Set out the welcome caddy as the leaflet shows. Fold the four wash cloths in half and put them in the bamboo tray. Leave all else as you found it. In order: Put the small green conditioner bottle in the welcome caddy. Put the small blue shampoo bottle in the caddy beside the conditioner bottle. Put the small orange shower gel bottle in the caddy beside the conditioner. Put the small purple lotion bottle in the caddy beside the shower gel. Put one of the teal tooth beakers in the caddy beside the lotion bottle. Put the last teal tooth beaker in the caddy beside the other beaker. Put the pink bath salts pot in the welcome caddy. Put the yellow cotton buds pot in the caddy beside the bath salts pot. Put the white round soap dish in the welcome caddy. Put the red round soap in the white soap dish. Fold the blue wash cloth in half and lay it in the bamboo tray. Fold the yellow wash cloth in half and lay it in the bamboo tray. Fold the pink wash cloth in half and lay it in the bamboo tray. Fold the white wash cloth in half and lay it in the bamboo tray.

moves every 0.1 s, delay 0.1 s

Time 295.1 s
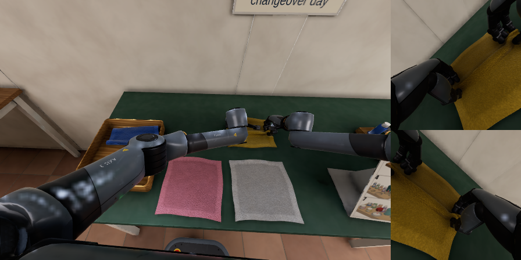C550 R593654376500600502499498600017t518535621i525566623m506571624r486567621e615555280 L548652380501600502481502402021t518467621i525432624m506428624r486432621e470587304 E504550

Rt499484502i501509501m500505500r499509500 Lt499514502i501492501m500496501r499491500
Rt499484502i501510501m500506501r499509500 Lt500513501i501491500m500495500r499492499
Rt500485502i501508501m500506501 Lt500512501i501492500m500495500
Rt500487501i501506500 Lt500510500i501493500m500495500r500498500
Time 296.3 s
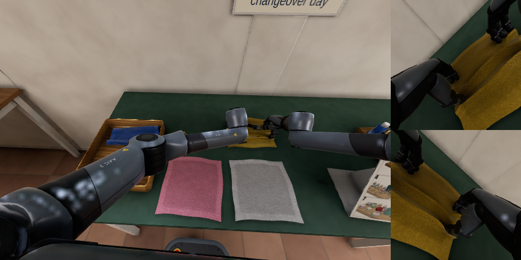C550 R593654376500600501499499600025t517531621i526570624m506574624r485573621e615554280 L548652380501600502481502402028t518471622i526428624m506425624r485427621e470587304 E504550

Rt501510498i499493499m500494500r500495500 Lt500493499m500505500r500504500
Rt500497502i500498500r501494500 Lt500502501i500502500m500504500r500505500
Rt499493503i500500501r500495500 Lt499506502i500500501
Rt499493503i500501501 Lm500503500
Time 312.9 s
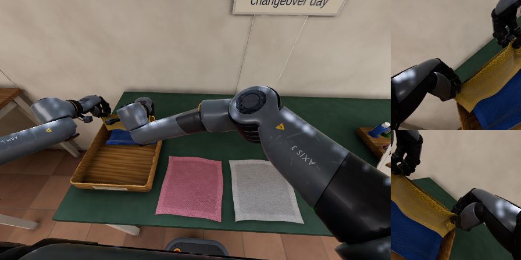C550 R445622375498595530492470595003t518541622i525561625m506561625r487554621e530555307 L400620377504596529487529405001t517458622i525440625m506441625r487447621e374557256 E504550

R501505508e500513498 L501504508
R501506509501500500500 L501506508
R501506508 L501507507501500500500
R501507505 L501508504
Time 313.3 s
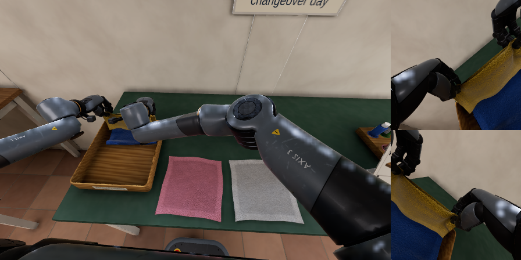C550 R446625378498595531492469595003t518541622i525561625m506561625r487554621e529559306 L401622380504595530487530406001t517458622i525440625m506441625r487447621e374560258 E504550

R501509501 L501508499
R501509496 L500508495
R501509493 L500508492
R500508491 L500507491
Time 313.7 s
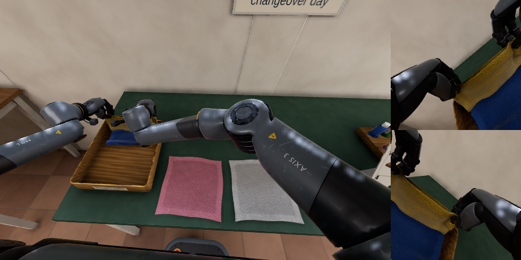C550 R446629377498595531492469595003t518541622i525561625m506561625r487554621e529562305 L401626379504595531487531406001t517458622i525440625m506441625r487447621e375565257 E504550

R500507490 L500507490
R500507489 L499507489
R500506489 L499506488
R500506488e504508500 L499505488
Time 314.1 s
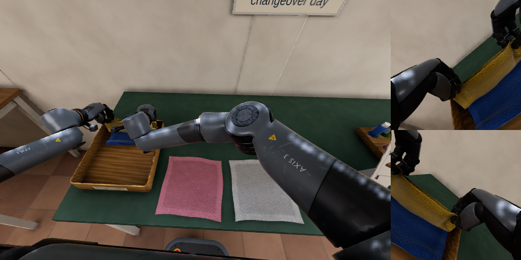C550 R446632373498595531492469595003t518541622i525561625m506561625r487554621e530563305 L400629375504595531487531406001t517458622i525440625m506441625r487447621e375566254 E504550

R500505488e506511499 L500505488
R500505488e505509499 L500505488
R500506488e502503500 L499505488
R499506488 L499506488
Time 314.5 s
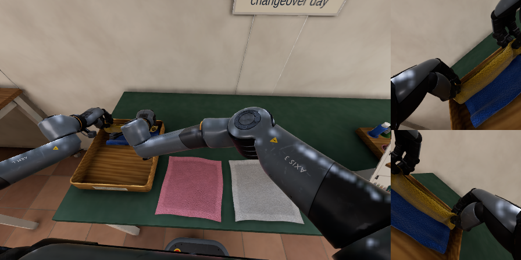C550 R445634368498595531492469595003t518541622i525561625m506561625r487554621e531567305 L400631370504595531487531406001t517458622i525440625m506441625r487447621e374567250 E504550

R499506488 L499505488
R500505489 L500505489
R501505490 L500505490
R501504492 L500503492
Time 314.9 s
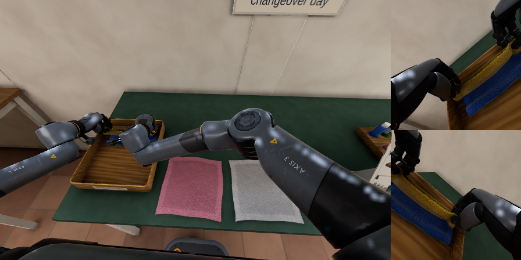C550 R445636364498595531492469595003t518541622i525561625m506561625r487554621e532567305 L400633365504595531487531406001t517458622i525440625m506441625r487447621e374568245 E504550

R500503493 L500503494
R500502495 L500502495
R500502496 L500502496
hold
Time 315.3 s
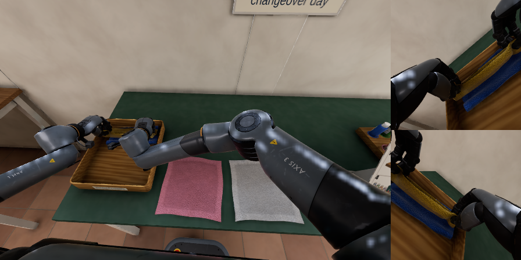C550 R445638361498595531492469595003t518541622i525561625m506561625r487554621e532568305 L400634363504595531487531406001t517458622i525440625m506441625r487447621e374569242 E504550

R500500499
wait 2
R500499499t503525488i498481492m500489495 L500500499t504476488i498519492m500510495
R500499498t501512495i499488496m500494497r500503500 L500499498t502488496i499512496m500506498r500497500
R500499498t499497500i500498499m500499499r499507500 L500499497t500505501i500501499m500499499r499492500
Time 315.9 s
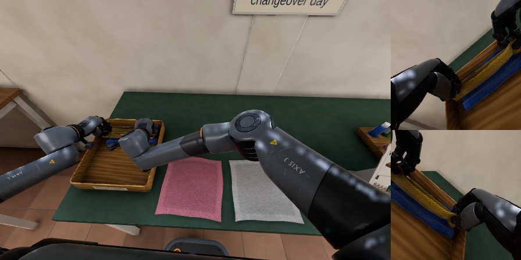C550 R445638360498595531492469595004t518541622i525561625m506561625r487554621e532568304 L400635362504595530487531406001t517458622i525440625m506441625r487446621e374569242 E504550

R500498497t499492502i500500499m500500499 L500499497t500508502i500500499r499493500
R500498497t499487502i500504500m500505500r499508500 L500499497t500515501i501495499m500494499r499492500
R501498497t499492501i500502500m500503500r500503500 L500499497t500509501i500497500m500498500r500497500
R501498497t500491500i501507500m500507500r499507500 L500498496t500509500i501494500m500494500r499494500
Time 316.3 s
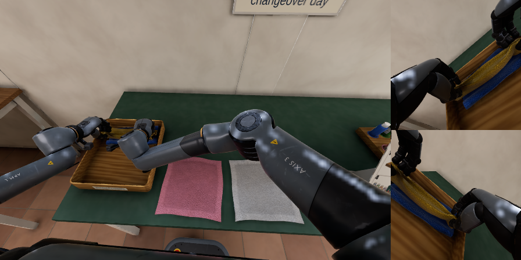C550 R445637359498595531492469595016t517530624i525563625m506563624r486563621e533568305 L400634361504595531487531406015t517469623i525438624m506437624r486438621e374569241 E504550

R500498496t500499500i500501500m500501500r500502500 L501498496t500502500i500497500m500498500r500496500
R500498496t500496500i501506500m500506500r499507500 L501498497t500506500i501492500m500492500r499492500
R500498496t500499500i500502500m500502500r500503500 L500499496t500502500i500497500m500497500r500497500
R500498496t500493500i501507500m500507500r499507500 L499499496t500507500i501493500m500493500r499493500
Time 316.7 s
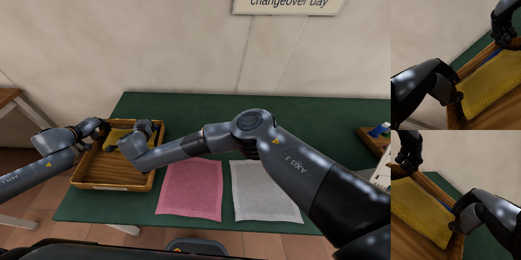C550 R445636357498595531492469595027t517525624i525569625m506569624r485569621e533568305 L400634359504595531487531406029t517476623i526430624m506430624r485430621e374568239 E504550

R500498496t500499500i500501500m500501500r500501500 L500499496t500502500i500498500m500498500r500498500
R500498496t500494500i501506500m500506500r500505500 L500499496t500507500i501493500m500493500r499493500
R500498496t500499500i500501500m500501500r500501500 L500498496t500503500i500498500m500498500r500498500
R500498496t500493500i501506500m500506500r499506500 L500498496t500507500i501493500m500493500r499493500
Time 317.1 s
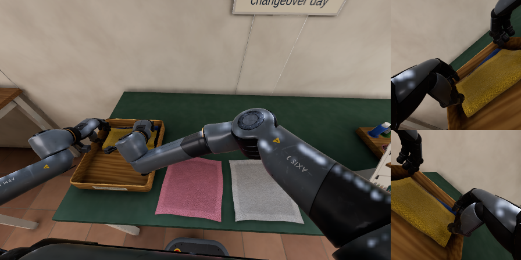C550 R445636356498595531492469595036t517521624i526573625m506573624r485573621e534568305 L400633358504595531487531406039t517480623i526425624m506425624r485425621e374568238 E504550

R500498495t500499500i500501500m500501500r500501500 L500498495t500502500i500498500m500498500r500498500
R499498495t500494500i501506500m500506500r499506500e498495501 L500499495t500507500i501494500m500493500r499493500
R499498495t500499500i500501500m500501500r500501499e498495501 L500499495t500502500i500498500m500498500r500498500
R500498495t500494500i501506500m500506500r499506500e502500500 L500498495t500507500i501494500m500494500r499493500
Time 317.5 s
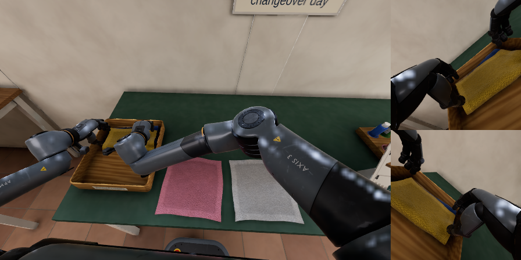C550 R445635354498595531492469595045t516516624i526578625m506578625r485578621e534567305 L399633356504595531487531406050t517486623i527420624m506420624r484420621e374567236 E504550

R501498495t500489500i501510500m500510500r499510500e503501500 L500498496t500509500i501492500m500492500r499492500
Ri501510500m500510500r499510500e501500500 L501499497
hold
L500500500
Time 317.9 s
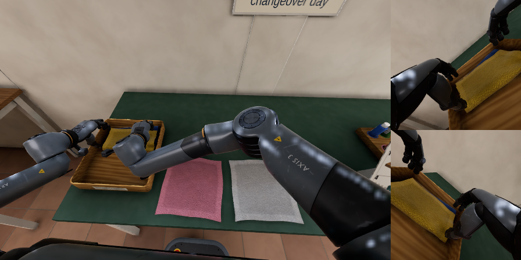C550 R445635353498595531492469595064t516507624i527587625m506587625r484587621e534567306 L400633354504595531487531406066t516494624i527412624m506412624r484412621e374566234 E504550

Rr500501500
B499500500
B491500500
B476500499
R499498497501500500500 B460500499
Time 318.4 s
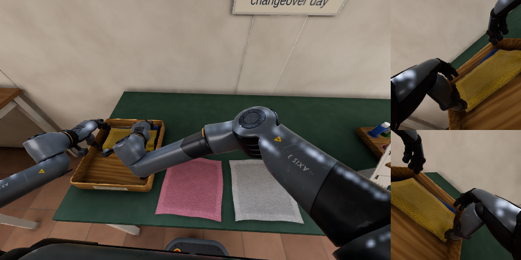C550 R445635352498595530492469595067t516505624i527588625m506588625r484589621e534567304 L399633354504595530487531406067t516495624i527412624m506411624r484411621e374566233 E504550

B450500500
B448500501
B454500501
B466500500
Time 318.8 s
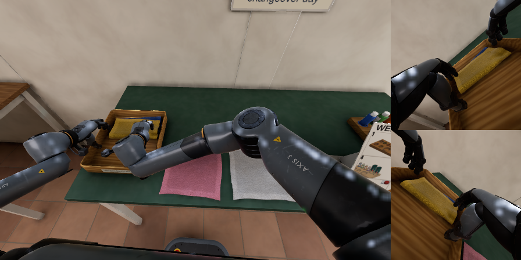C550 R444634353498595532492468595067t516505624i527588625m506588625r484589621e534567307 L400632355504595531487531406067t516495624i527412624m506411624r484411621e374566236 E504550

B483500499
hold
R501502504
hold
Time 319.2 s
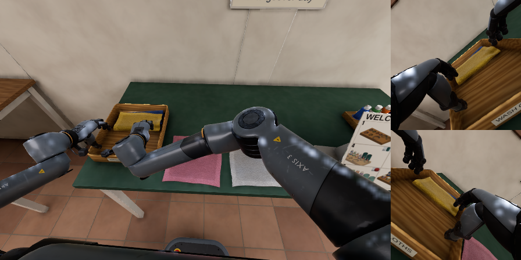C550 R445634353498595532492468595067t516505624i527588625m506588625r484589621e534567306 L400632355504595531487531406067t516495624i527412624m506411624r484411621e374566235 E504550

hold
hold
hold
hold
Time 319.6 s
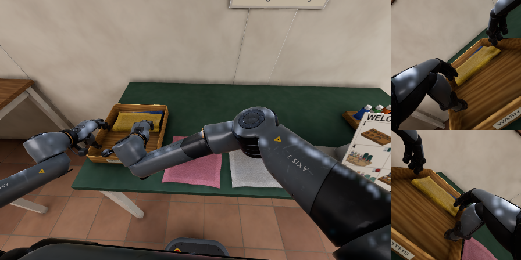C550 R445634353498595531492469595067t516505624i527588625m506588625r484589621e534567306 L400632355504595531487531406067t516495624i527412624m506411624r484411621e374566235 E504550

hold
hold
R504498499 L504498499499500500500
R507496498499500500500 L508496498
